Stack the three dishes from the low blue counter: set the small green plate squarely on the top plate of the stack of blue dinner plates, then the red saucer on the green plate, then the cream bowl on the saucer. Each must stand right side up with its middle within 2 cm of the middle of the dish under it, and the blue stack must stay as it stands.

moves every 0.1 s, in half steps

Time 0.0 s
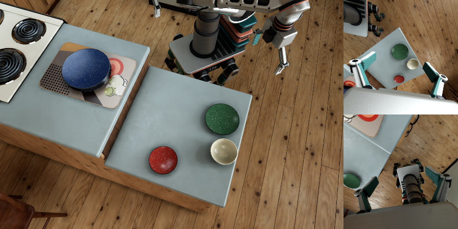C565 R475730500500600500456500590144e451663580 L592710408500600500544500410144e517665443

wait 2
L500500498
L501500496
L501502494498498500500
L503502490496496497500
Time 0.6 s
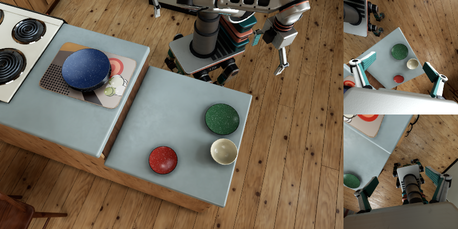C565 R475730500500600500456500590144e451663580 L592710407500600500544500410144e518665442

L504504488496494497500
L504504484496494497500
L505504482495494495500
L505504479493494495500e495530479
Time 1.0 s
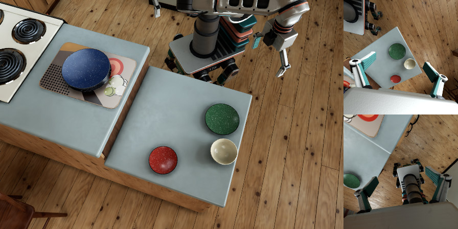C565 R475730500500600500456500590144e451663580 L593711404503600497548496412144e517668440

L507502477493494495500e496532475
L508504473491492495500e496536473
L510504471491492493500e498536473
L511504469489490492500e496544471
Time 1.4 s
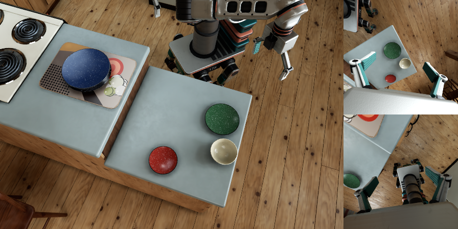C565 R475730500500600500456500590144e451663580 L594712400507599492551489415144e516674436

L513502466489490492500
L514502462487490490500
L516500460485492490500
L516498458484492487500e501560466
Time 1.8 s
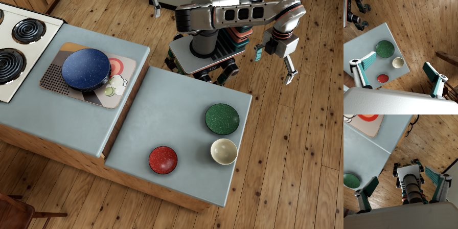C565 R475730500500600500456500590144e451663580 L597712393513598484555480419144e516682430

L519496456484492487500e506566460
L521496455482490485500
L522494451482492485500
L522490451480494483500
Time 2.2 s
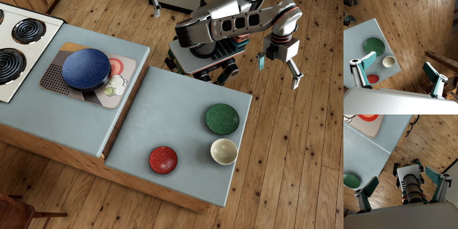C565 R475730500500600500456500590144e451663580 L600711386522595477557468424144e517694424

L522486449481494481500e517574464
L522482447479496481500e522580463
L520480444479498479500e526584463
L516476444477500478500e531580466
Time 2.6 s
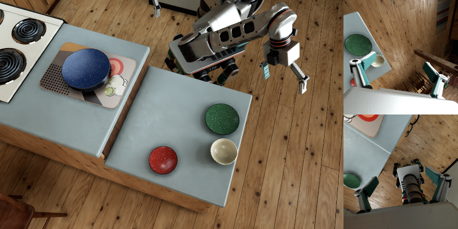C565 R475730500500600500456500590144e451663581 L604708375535587465554451431144e521706417

L514472444477502476500e537580467
L511468441478504474500e543582468
L505468440478506472500e547582471
L499466439478508472500e551582473
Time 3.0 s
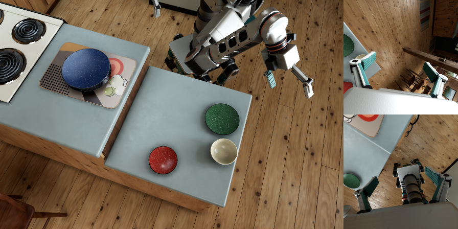C565 R475730500500600500456500590144e451663580 L606702365547575453543434438144e528721412

L493464440478512470500e558580474
L487462439480514469500e564578477
L477466438482518469500e570576478
L467468438485520467500e576572481
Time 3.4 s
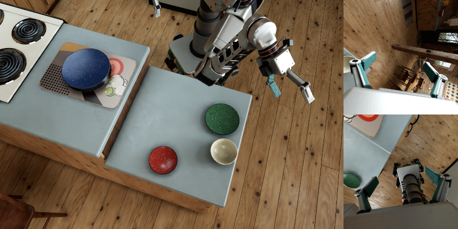C565 R475730500500600500456500590144e451663580 L603696354555559441524421444144e539735407

L457474439487524466500e579570483
L448478440489526466500e585564486
L440488441493528465500e589558489
L432498441497530465500e594552492
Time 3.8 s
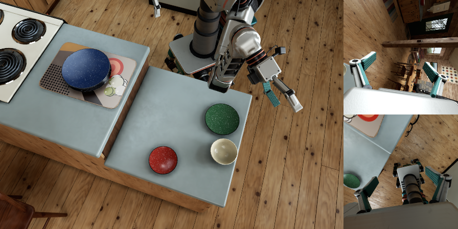C565 R475730500500600500456500590144e451663580 L593692343556543430498416447144e553746405

L423512444501532464500e596546494
L419526447504534462500e600538497
L416540451510536461500e602530497
L415550457514536458500e604518497
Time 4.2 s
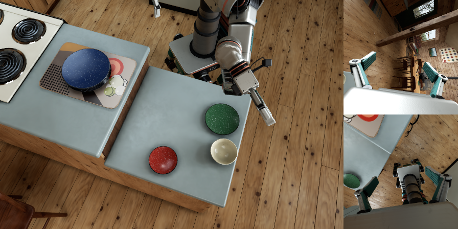C565 R475730500500600500456500590144e451663580 L579697334550533420467422447144e571753404

L416556465520536450500e608502496
L421556476523538439500e612488496
L425548487526540421500e614468493
L432530498529542403500e611446490
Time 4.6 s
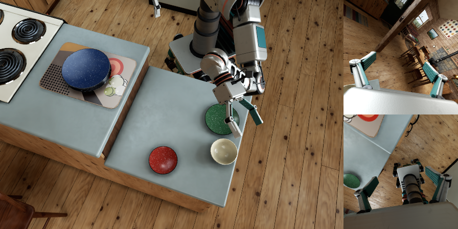C565 R475730500500600500456500590144e451663580 L565707330544525414429451450144e590752403

L436510509527542387500e601426489
L439492517527540375500e589406487
L440482525524536366500e574396489
L441482530523532360500e562388491
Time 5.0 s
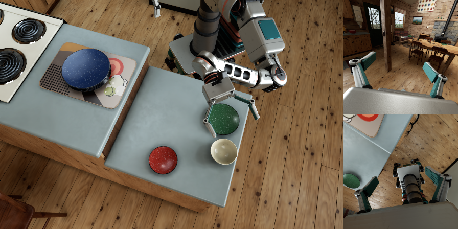C565 R475730500500600500456500590144e451663580 L554706333536508407409525467144e606737401

L441490532521528358500e549384495
L445504532521524356500e538384500
L449518533522518352500e530380502
L457532532520514349500e517380507
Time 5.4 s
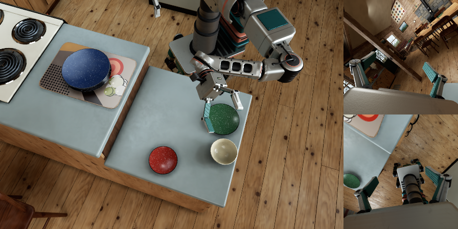C565 R475730500500600500456500590144e451663580 L545707339523493403462591485144e614716400

L467544533520510349500e502374510
L479550531518506349500
L492556529517502347500
L503556523512502348500
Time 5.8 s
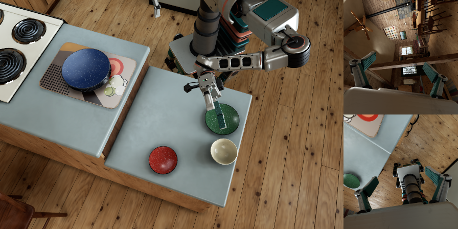C565 R475730500500600500456500590144e451663580 L541716344509487401552585494144e613694403

L510552514504502353500e460380526
L512544502493508359500e453388529
L502532486480520376500e449402529
L488528474475534399500e458426526
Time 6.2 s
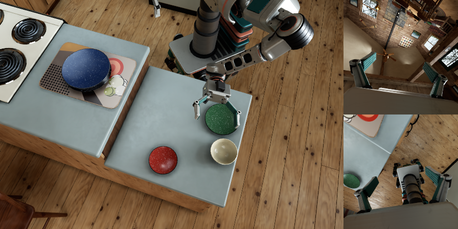C565 R475730500500600500456500590144e451663580 L542723344488480403597517485144e605674407

L478534470477550422500e464440525
L479552479485560435500e470454522
L491574491499564439500e475458520
L514598502511564437500e477462519
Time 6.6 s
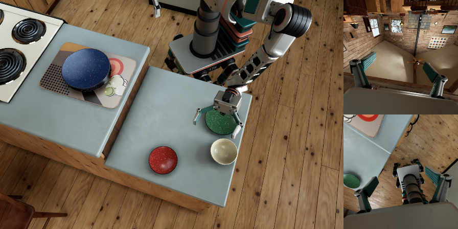C565 R475730500500600500456500590144e451663580 L539733340447485416584476452144e600665411

L538614514522560433500e477462521
L559616525530554434500e479464521
L563600536535546443500e479466521
L554576544537542453500e481470519
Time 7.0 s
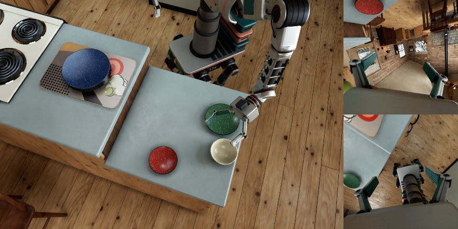C565 R475730500500600500456500590144e451663580 L549752345424522439551461423144e596659414

L535554552538538465500e483474518
L514534557538536475500e487476516
L497520562539534484500e490480515
L486510567540532490500e492484513
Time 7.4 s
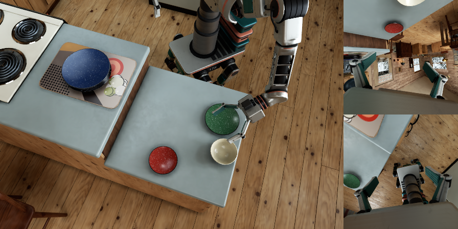C565 R475730500500600500456500590144e451663580 L552758353419543461529472408144e594655417

L482506568540532490500e494486511
L482502568540530490500e496488512
L486500567538528487500e499488510
L494502566537526485500e501490510
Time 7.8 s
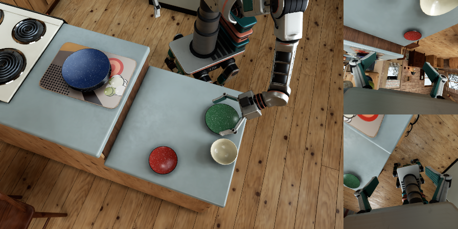C565 R475730500500600500456500590144e451663580 L549759365417555488511494401144e594652419

L501502563535524483500e501490508
L510502558534522479500e501492508
L519502551532520474500e501492508
L528504545528518472500e501492508
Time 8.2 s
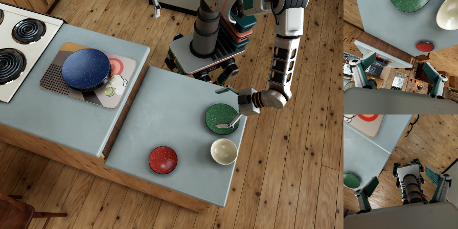C565 R475730500500600500456500590144e451663580 L550759376425565511498514401144e594651421

L535506540525514469500e499492508
L540506532523512467500e499492508
L545506523519510464500e499492508
L547506513514510464500e501494508
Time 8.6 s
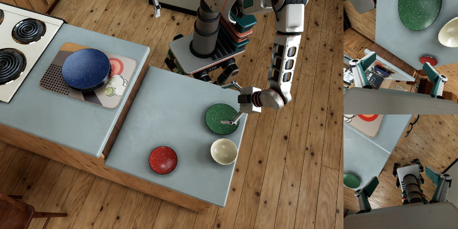C565 R475730500500600500456500590144e451663580 L557760382440575526495529405144e594649423

L550506505508508463500e501492508
L551506495503508464500e501492508
L553504486497508463500e501494506
L552506473491508464500e501496506
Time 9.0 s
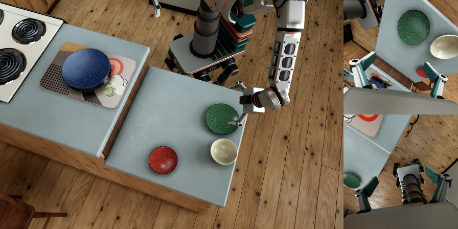C565 R475730500500600500456500590144e451663580 L567761381462587531498532405144e594648424

L550504463485510467500e503496507
L544502450480512471500e503496505
L538500435474514472500e506496503
L532498422467516475500e506498503
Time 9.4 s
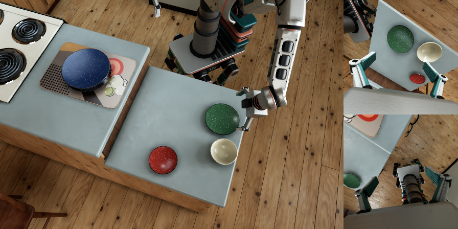C565 R475730500500600500456500590144e451663580 L575761372480596521495521402144e595647425

L521494414462518480500e506498503
L511490415464520486500e506500503
L502486419465520491500e506500503
L497484425467518493500e506500503
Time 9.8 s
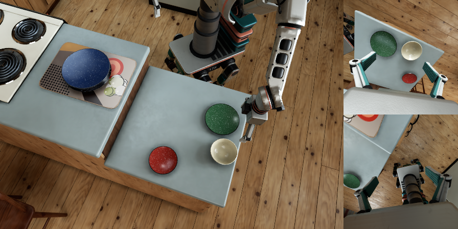C565 R475730500500600500456500590144e451663580 L577760357490599502485500401144e596648425

L494484432471516494500e506498503
L489482438472514496500
L488482444476514498500
L489484450478512499500
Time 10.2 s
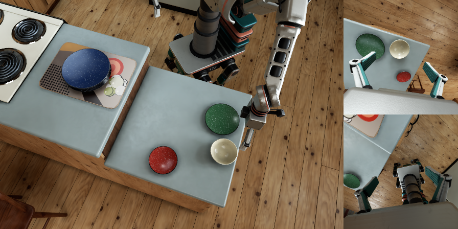C565 R475730500500600500456500590144e451663580 L575757347492599488477486404144e597648425

L488484458480512499500e506500501
L489486464482510499500e506500503
L490486470486508500500e506502501
L492490474488506500500e504502501
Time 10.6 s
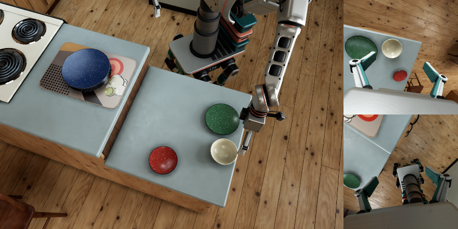C565 R475730500500600500456500590144e451663580 L573754340491597478470476407144e598648425

L493490481e502500500
L496494487494504499500e502500500
L497496493496502499500
hold
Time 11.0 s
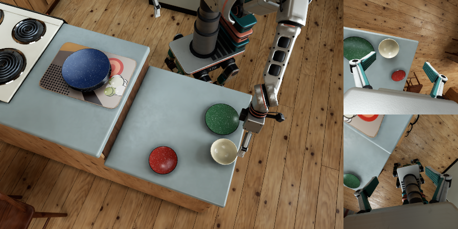C565 R475730500500600500456500590144e451663580 L572753338491596474468472409144e598648425

hold
hold
L503530505495504505476
L504564511491508509460
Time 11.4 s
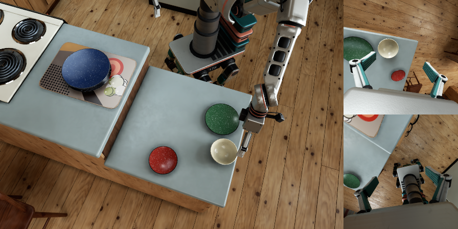C565 R475730500500600500456500590144e451663580 L572755338489596472467470410140e599648425

L507600523484512514460
L505614531480512515460
L505616547476514515466
L507610562472514514460
